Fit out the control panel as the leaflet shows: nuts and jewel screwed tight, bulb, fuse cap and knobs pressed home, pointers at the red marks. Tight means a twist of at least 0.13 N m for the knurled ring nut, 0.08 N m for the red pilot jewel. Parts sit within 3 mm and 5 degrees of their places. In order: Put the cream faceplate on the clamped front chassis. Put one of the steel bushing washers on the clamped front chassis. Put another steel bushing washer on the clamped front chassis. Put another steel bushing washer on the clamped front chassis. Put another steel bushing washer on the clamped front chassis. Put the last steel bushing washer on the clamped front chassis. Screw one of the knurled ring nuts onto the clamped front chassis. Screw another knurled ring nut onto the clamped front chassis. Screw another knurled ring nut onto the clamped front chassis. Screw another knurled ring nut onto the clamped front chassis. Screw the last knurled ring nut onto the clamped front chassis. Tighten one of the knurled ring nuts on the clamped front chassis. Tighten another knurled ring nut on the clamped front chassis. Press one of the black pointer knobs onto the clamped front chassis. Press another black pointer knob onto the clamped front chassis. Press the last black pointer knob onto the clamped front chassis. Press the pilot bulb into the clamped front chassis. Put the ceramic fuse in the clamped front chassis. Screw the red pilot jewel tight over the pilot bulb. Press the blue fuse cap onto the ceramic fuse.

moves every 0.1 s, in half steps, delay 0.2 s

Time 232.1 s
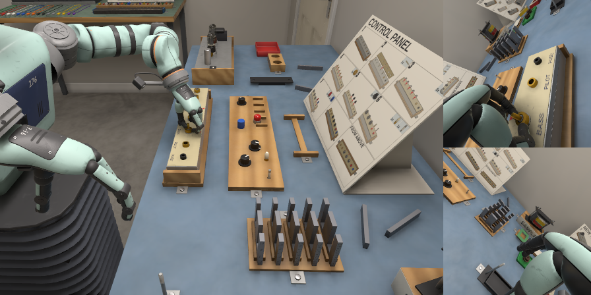C536 R462568312499600500600501499080t513490603i518589604m503590605e370517281 L482607412501600500427501569005t517473590i515449592m505463554e449575500

L488498490500510500500
hold
L486498490499504502500t500485492
hold
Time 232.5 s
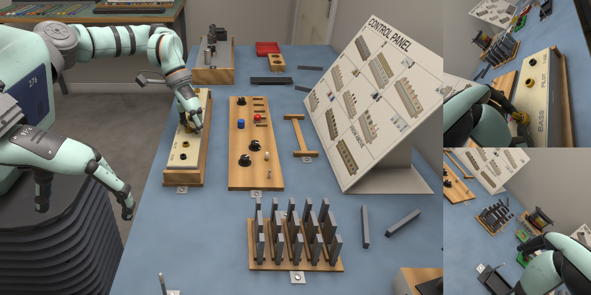C536 R462568312499600500600501499080t513490603i518589604m503590605e370517281 L482607412501600500434501575005t516473590i515449592m505462553e449575501

hold
L486496490t500492496i502510495
Lt500501500i500501500
L486492490i500499500
L488488492t500502500i500498500
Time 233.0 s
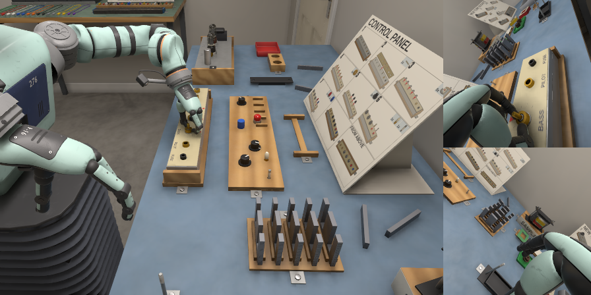C536 R462568312499600500600501499080t513490603i518589604m503590605e370518281 L482607412500600499434501575005t516472590i515448593m505462553e449575501

L495478496t501502500i500498499
L500470500t500503500i500498499
L501468502t499505501i499495499m500501503
L499470502t499504500m500501506
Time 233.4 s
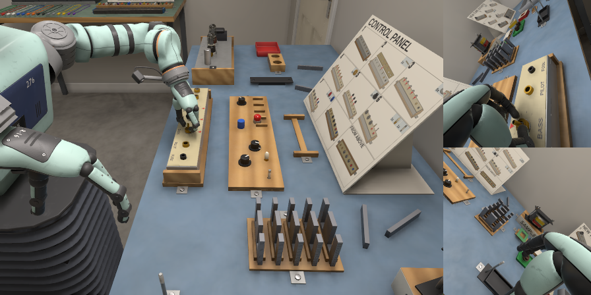C536 R461568311500600500600500499080t513490603i518589604m503590605e370517281 L480604411500600500435500576008t516475590i515446592m505462553e449574500

L498482501t499502500i500498499m500501506
L498492501t499501500m500500505
Lm500500504
hold
